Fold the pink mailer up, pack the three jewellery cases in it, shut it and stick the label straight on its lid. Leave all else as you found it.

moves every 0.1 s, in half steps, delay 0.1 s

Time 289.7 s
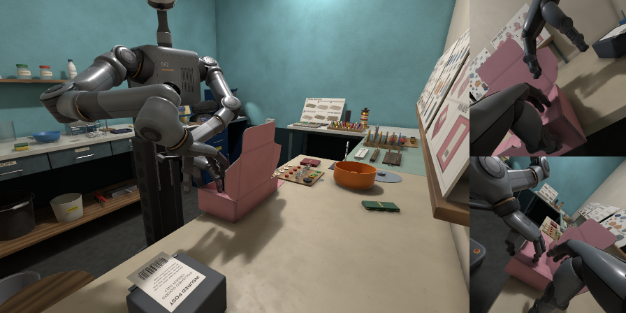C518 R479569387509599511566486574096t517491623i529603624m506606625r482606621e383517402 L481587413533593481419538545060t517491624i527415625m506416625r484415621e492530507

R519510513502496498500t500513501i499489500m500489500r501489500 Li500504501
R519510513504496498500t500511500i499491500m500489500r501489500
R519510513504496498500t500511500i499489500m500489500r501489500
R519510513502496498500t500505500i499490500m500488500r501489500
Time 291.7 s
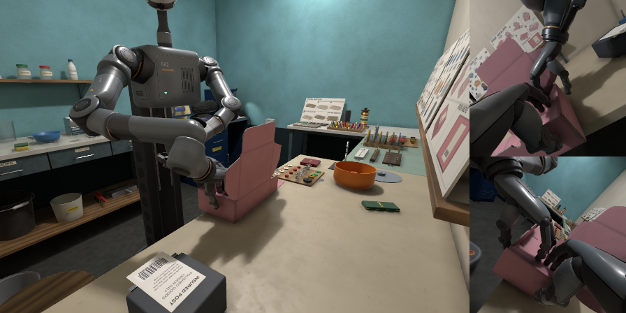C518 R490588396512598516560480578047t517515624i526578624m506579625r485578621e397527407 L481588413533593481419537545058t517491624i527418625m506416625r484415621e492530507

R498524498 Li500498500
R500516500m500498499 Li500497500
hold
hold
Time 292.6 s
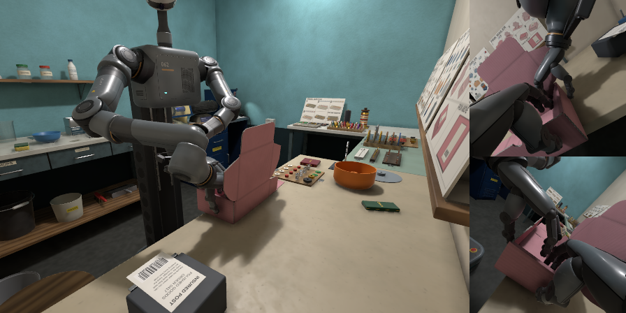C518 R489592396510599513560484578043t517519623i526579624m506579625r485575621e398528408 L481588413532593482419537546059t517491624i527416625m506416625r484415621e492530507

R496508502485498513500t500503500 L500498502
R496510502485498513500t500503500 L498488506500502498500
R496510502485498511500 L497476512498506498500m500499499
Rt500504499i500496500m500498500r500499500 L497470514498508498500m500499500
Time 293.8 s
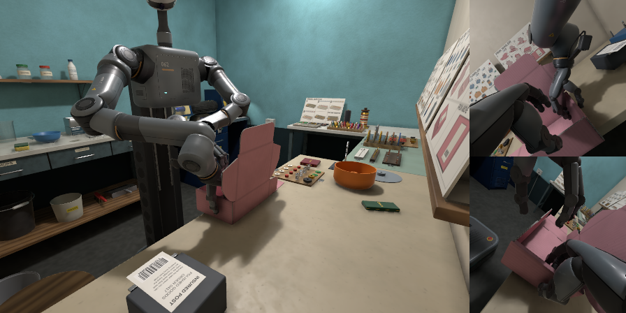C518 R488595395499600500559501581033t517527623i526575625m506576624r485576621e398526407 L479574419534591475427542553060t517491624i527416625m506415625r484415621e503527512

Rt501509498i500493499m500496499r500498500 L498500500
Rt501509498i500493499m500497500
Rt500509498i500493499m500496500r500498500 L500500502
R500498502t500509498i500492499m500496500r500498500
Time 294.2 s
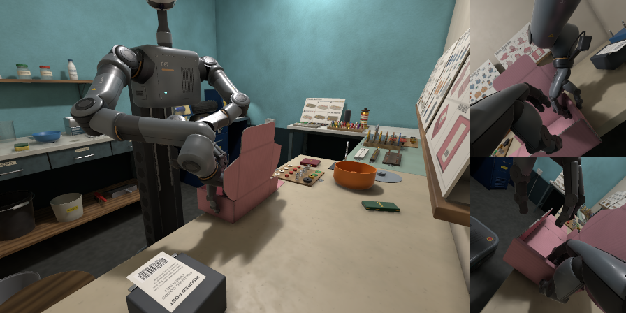C518 R488595395499600500559501581024t518532622i526572624m506573624r485574621e398526407 L479574419534591475427542553060t517491624i527416625m506415625r484415621e503527512

Rt500510498i499492499r500498500 L500500504
R500498500t501511497i499491498m500496499r500498500
Rt501513497i499490498m500495499r500498500
Rt502514496i499489498m500494499r500498500
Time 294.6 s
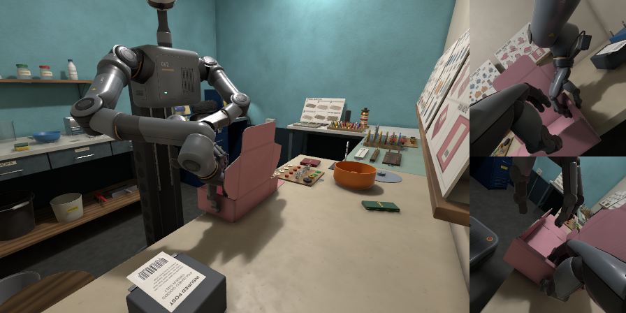C518 R488594396499600500559501581021t517533622i526570624m506571624r485572621e398526407 L479574419534591475427542553060t517491624i527416625m506415625r484415621e503527512

Rt502515495i499488497r500498500
Rt502516494i499487496m500493498r500497500
Rt501511500i499493500m500493501r501493501
Rm500492501r501492500
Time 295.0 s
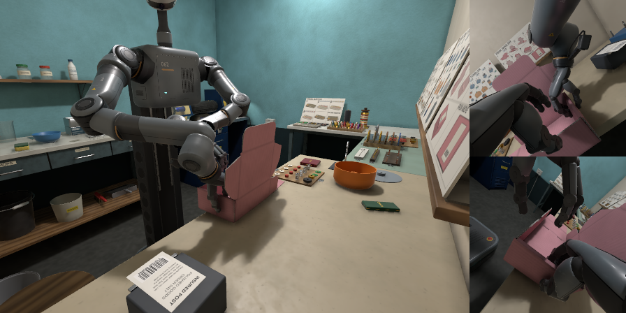C518 R488594396499600500559501581019t517534622i526569624m506570624r485570621e398526407 L479574419534591475426542553060t517491624i527416625m506415625r484415621e503527512

Rm500493500r501491500
Rt502513498i500495500r501489498
Rt501514497r501491498
Rm500495499r501493498
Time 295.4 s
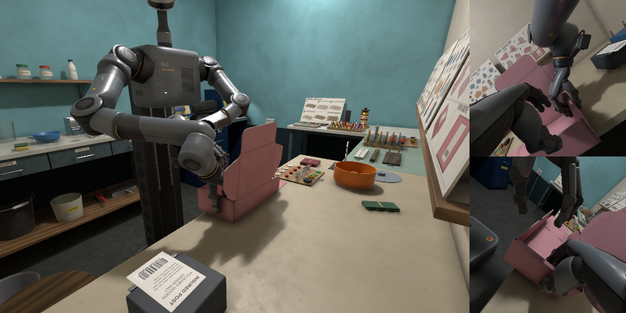C518 R488594396499600500559501581019t517532625i525568626m506568626r486565622e398526407 L479574420534591475427542553060t517491624i527416625m506415625r484415621e503527512

Ri499494499m500495499
hold
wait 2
R498502500504500496500
R498500498508500495500
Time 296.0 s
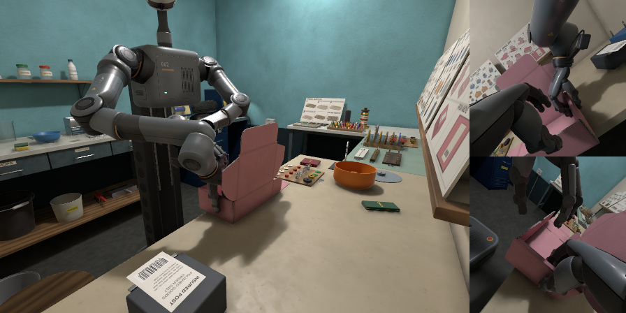C518 R488594396499600500559501581019t518533626i525568626m506567627r486564622e398526407 L479574420534591475427542553060t517491624i527416625m506415625r484415621e503527512

R498498498509500493500
R498496498509500493500
R498494498511500493500
R500494498511500493500
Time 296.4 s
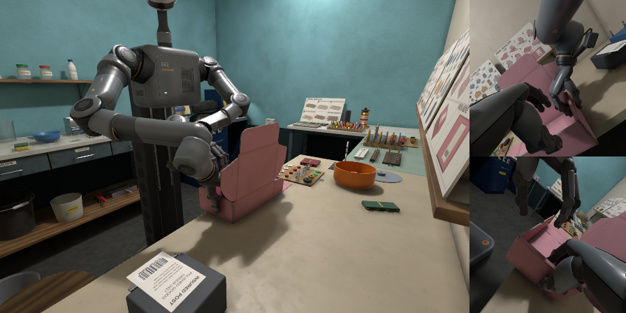C518 R488594395504600506559493581018t518533626i525568626m506567627r486564622e397527407 L479574419534591475426542553060t517491624i527416625m506415625r484415621e503527512

R500496500
hold
hold
hold
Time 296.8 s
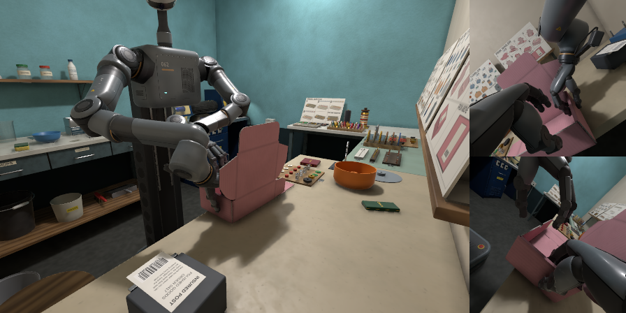C518 R488593395507599510558487580018t518533625i525569626m506567627r486563622e397527407 L479574419534591475426542553060t517491624i527416625m506415625r484415621e503527512

hold
L517488513506508504500t500495500i500504500m500505500r500505500
L534476525511518511500t500491500i500505500m500503500
L538480523517528517500t500498500i500502500r500502500
L535492513523534520500t500495500i500503500m500502500r500502500
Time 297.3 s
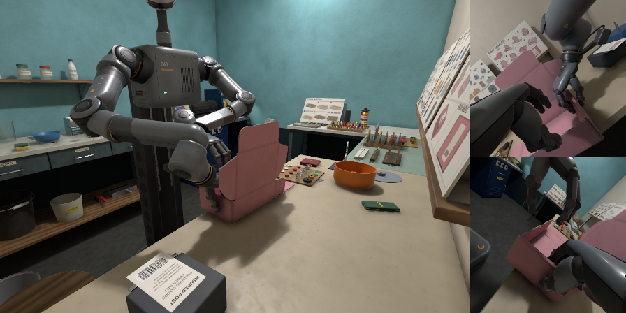C518 R488593395507599510558487580018t518533625i525569626m506567627r486563622e397527407 L483572423527594478430535562051t517486624i527419625m506418625r484419621e509525517

L532496506525536520500t500501500i500501500r500501500e551458538
Re498494496 L530496504523536522500e548454536
L532496504523534522500e540454531
L534496506523536522500
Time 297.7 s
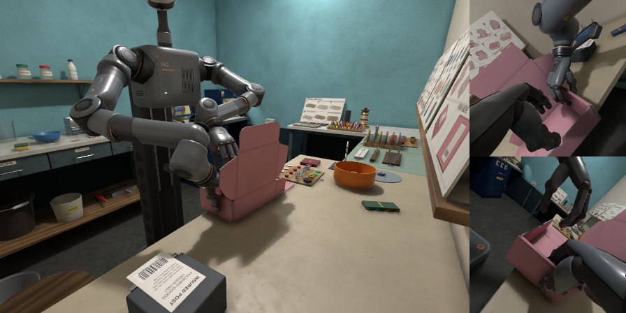C518 R488593395507599510558487580018t518533625i525569626m506567627r486563622e397527407 L490571425507599491446511584049t517486624i527421625m506420625r484420621e521516526

L534498506523536522500
L532498504523536520500
L530498502519540517500
L530500500515544515500
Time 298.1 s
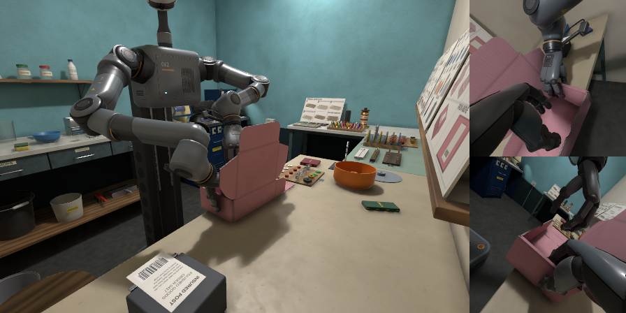C518 R488593395507599510558488580018t518533625i525569626m506567627r486563622e397527407 L496571426492599509472490595050t517486624i527421625m506420625r484420621e527506529

L530502500509544509500
L528504500502546504500
L526506498496546500500
L524508496490546497500
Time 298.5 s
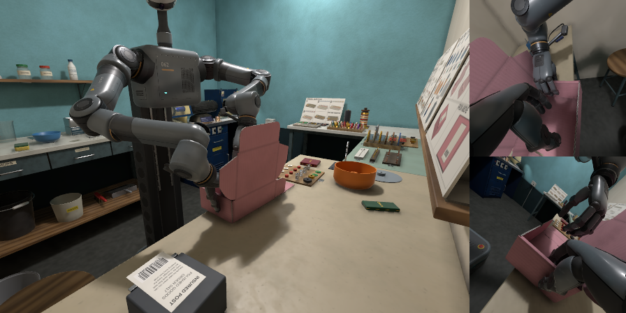C518 R488593395507599510558488580018t518533625i525569626m506567627r486563622e397527407 L503571426491598517507484598050t517486624i527421625m506420625r484420621e528500528

L520510495486546495500
L520510495484546493500e500498500
L520510495484546493500
L520512495484544493500
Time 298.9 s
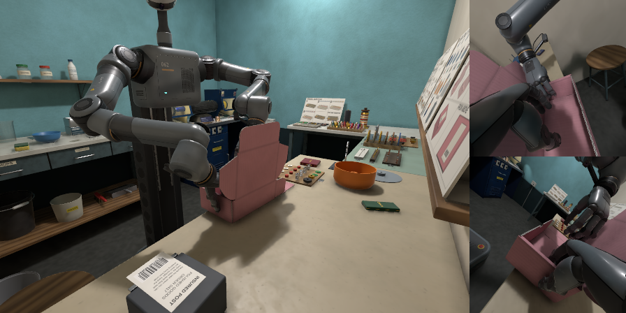C518 R488593395507599510558488580018t518533625i525569626m506567627r486563622e397527407 L508573425500600508540493591050t517486624i527421625m506420625r484420621e528499528

L520526497484542493500
L520540497486540495500
L512554497492526497500
L504566496496512498500
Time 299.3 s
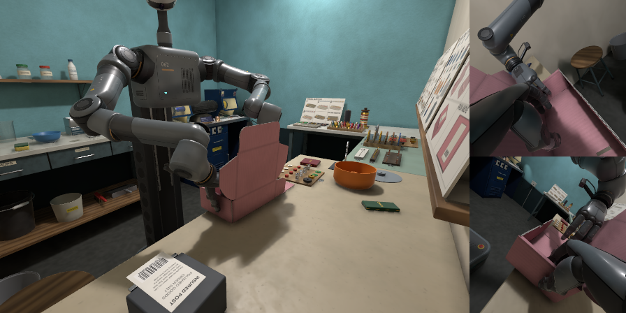C518 R488593395507599510558488580018t518533625i525569626m506567627r486563622e397527407 L513580423504600496566500575050t517486624i527421625m506420625r484420621e526504526

L502570498498506498500
L502566500
L500556500500502500500e479522482
L500544500
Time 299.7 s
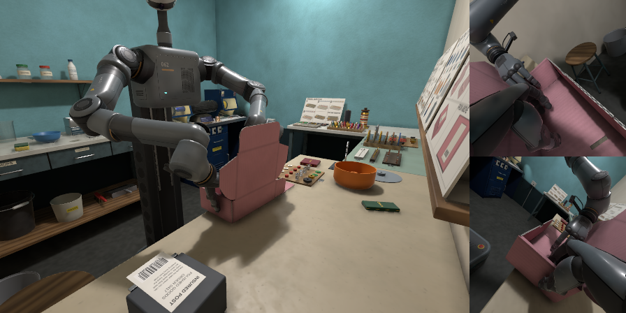C518 R488593395507599510558488580018t518533625i525569626m506567627r486563622e397527407 L513595423504600495569500573050t517486624i527421625m506420625r484420621e521513523

L500530500
Rm500496499 L502526502
Rt500513497m500495499 L502528504t499499500i500498501
Rt501513498i499494500m500495500 L504528504
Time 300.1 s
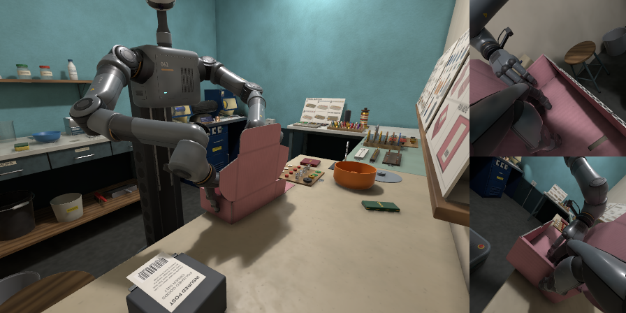C518 R487593396507599510559488580018t517533626i525568626m506566626r486562622e397527407 L512598422505600495569500572050t517488623i526422624m506420625r484420621e518515520

Rm500494500r500497499 Li500497501
Rt501513498r500496499 Li500496501
Rm500494499r500495499
R502500496502504500500 Lt499498501i500495501
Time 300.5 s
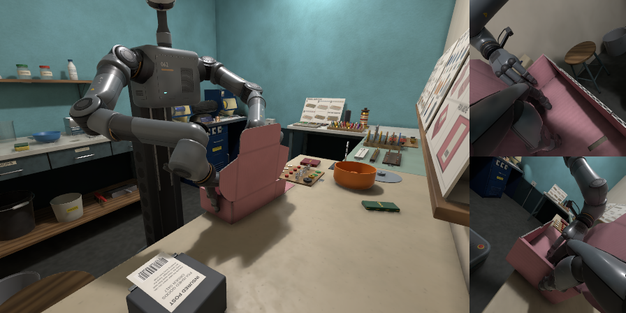C518 R488593396508599510558487580017t517532627i525567627m506564628r486561621e397527407 L512598422504600495569501572050t517488623i526422624m506420625r484420621e518515520

R500498496502508500500
R500496496500510500500 Lt499497500
R500494496500510500500 Li501494501
R500492496500510500500t502512498i500495499
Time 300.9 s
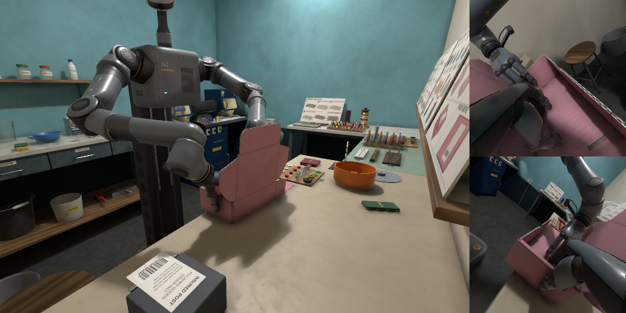C518 R487592396508599510563487577017t516532627i525566627m506564628r486561622e395527407 L513598422504600495569501572050t517487624i526422625m506420625r484420621e518515520

R500492496500510500500 Li501494500
R498492494500510500500i500496500
R498494494502510500500t502511498m500494499r500494498 Li501494500
R500498494502508500500i500496500
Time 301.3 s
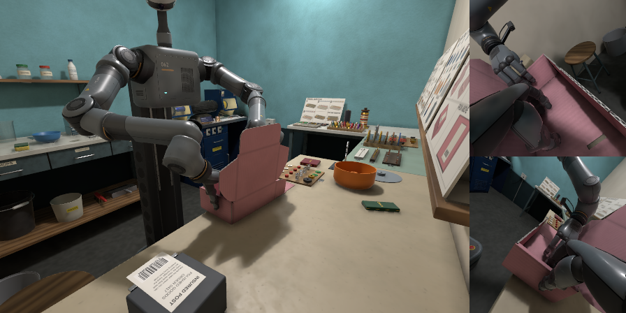C518 R487591396509599509568487572015t516532627i525564627m506564628r486562622e392527407 L513598423504600495569501572050t517486623i527420624m506420625r484420621e518515520

R502500494500504500500
hold
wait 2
R501504492498500502500t501505499i500498500m500497499r500497499 Lt498499501
R501508490496500504500t500499500i500499500m500499500r500499500
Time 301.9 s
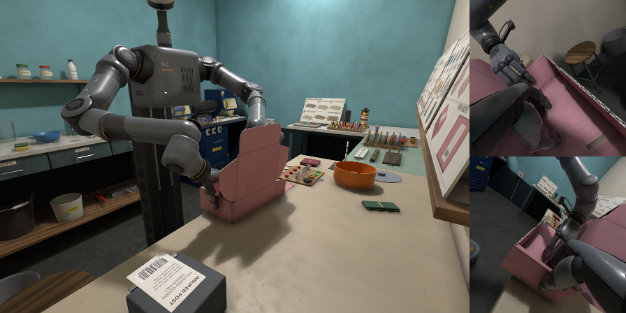C518 R487591396509599509569487571015t516532627i525563628m506563629r486562622e391527407 L513598423504600495569501572050t517486623i527420624m506420625r484420621e518515520

R501510488496502506500i500501500m500501500r500501500 Lt498500501
R501514488496502506500t500498500i500502500m500502500r500502500
R501518488496502506500t500498500i500502500r500502499
R501520488496502506500t500497500i500502499m500502499r500502499
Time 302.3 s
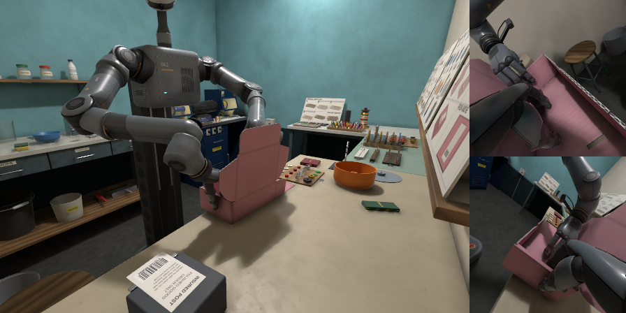C518 R487591396507600506570491571019t516531627i525566628m506566629r486564623e391527407 L513598423505600495569500572049t517485624i527420624m506420625r484420621e518515520

R501520488498500506500t501495499i500503498m500504498r500505499 Lt498501500
R501520488498500506500t501494497i501506496m500505495r499509499 Li501494501
R501520488496500506500t501492497i501509495m500510496r499514498
R503520488496500506500t500490498i501511495m500512495r499515498 Lt498501499
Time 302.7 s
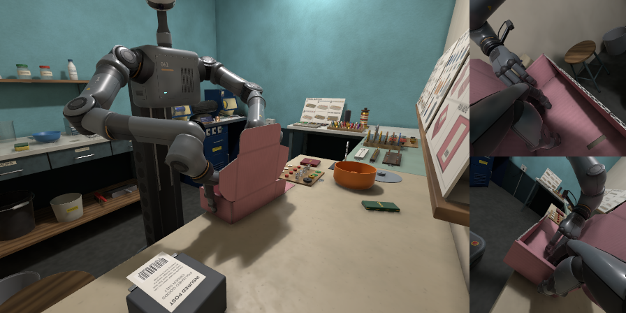C518 R487593395504600504570495571028t517526626i526571626m506572627r485571622e393527407 L513598423505600495569500572049t517486624i527421624m506420625r484420621e518515520

R503516490496500506500t500493499i501509497m500510496r499509499
R503514492496500506500r500501500 Li501493501
Ri500501500m500502499r500496501 Li501492501
Ri500498501m500499500r500495501
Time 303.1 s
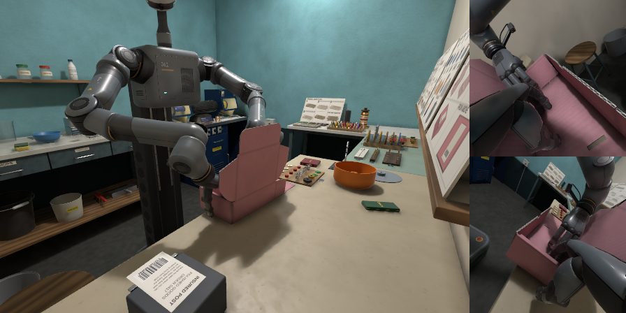C518 R487596394500600500570500571049t517518623i527583621m506584622r484584620e394527407 L513598423504600495569501572050t517487623i526421625m506420625r484420621e518515520

Ri500496502m500495502r500495500
Ri500496502m500493503r500495500
Ri500496502m500493502
Rm500495501r500497500 Lt498501501i501492500
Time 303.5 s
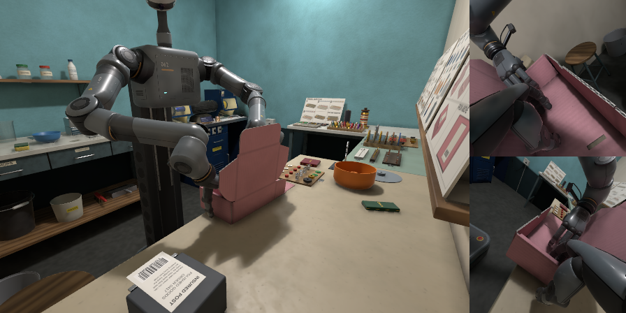C518 R487596394500600500570500572047t517517623i527580623m506580623r485579621e394527407 L513598423503600494569502572050t517486623i526421625m506420625r484420621e518515520

Ri500497501r500498500
Rt500501500i500500501m500500501 Li501491500
R502506494t500504500i500501500m500501500r500500499 Li501492500
R502504494i500501500r500501500
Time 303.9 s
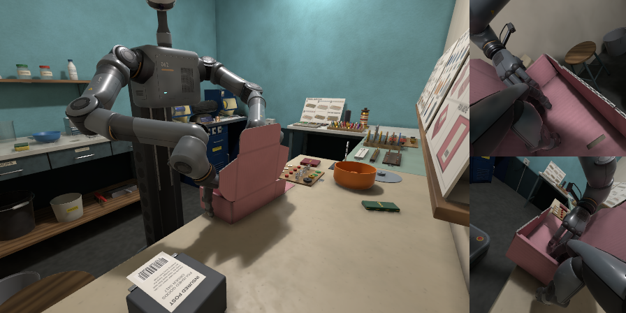C518 R487596394500600500570500572044t517518623i526578625m506578625r485577621e394527407 L513598423504600495569501572049t517486624i527420625m506420625r484420621e518515520

Rt500504500
R504502496t500503500
Rt500503500
R504502496t500503500 Lt498502500
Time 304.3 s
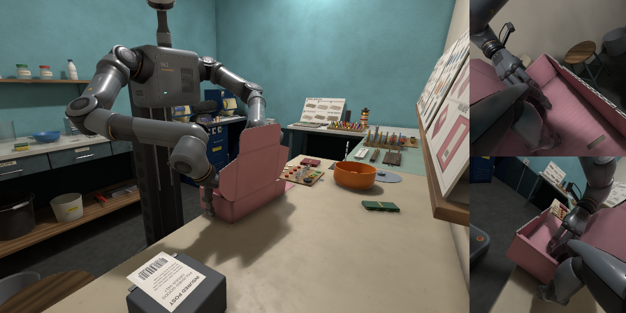C518 R487595394500600500570500572042t517522623i527580625m506580625r485579621e394527407 L513598423504600495569501572049t517486624i527421625m506420625r484420621e518515520

Rt500503500
R502502494
R502502494t500502500 Lt498503500i501491500
R504500496t500502500
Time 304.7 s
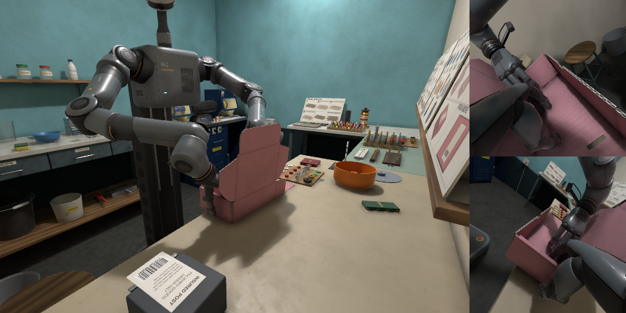C518 R487595394500600500570500572038t517525623i527580625m506580625r485579621e394527407 L513598423504600495569501572050t517486624i527421625m506420625r484420621e518515520

Rt500502500
Rt500502500 Li501491501
R502502496t500502500
Rt500502500
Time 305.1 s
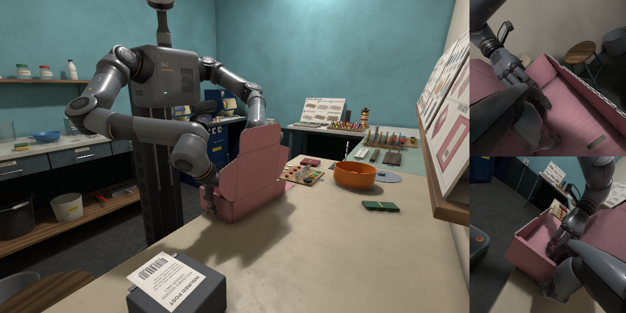C518 R487594394500600500570500572036t517527623i527580625m506580625r485579621e394526406 L513598423505600495569500572050t517486623i527420624m506420625r484420621e518515520

R502502494
R502500494t500501500
R504498494t500501500
Li501490501
